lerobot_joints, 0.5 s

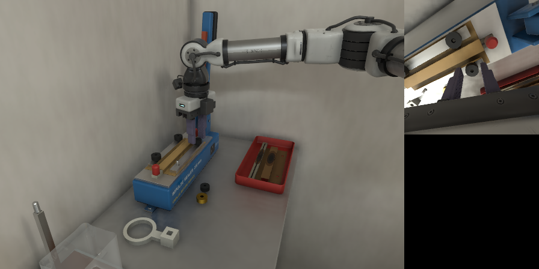R joints 46 95 -96 82 -85 85 28, 828 -59 104, 0 0 -100, 12 -99 0, 34. Torso joints 690. Base. Camera 345 405 428, 64 -64 -43, -71 -71 0
{"j1.pos": 46.3, "j2.pos": 94.8, "j3.pos": -96.0, "j4.pos": 81.9, "j5.pos": -84.6, "j6.pos": 84.9, "j7.pos": 28.1, "grip.pos": 30, "t1.pos": 689.9, "forward.pos": 0.0, "left.pos": 0.0, "turn_left.pos": 0.0}

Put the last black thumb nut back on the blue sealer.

{"j1.pos": 51.1, "j2.pos": 95.9, "j3.pos": -94.0, "j4.pos": 99.7, "j5.pos": -85.0, "j6.pos": 85.2, "j7.pos": 1.7, "grip.pos": 30, "t1.pos": 689.8, "forward.pos": 0.0, "left.pos": 0.0, "turn_left.pos": 0.0}
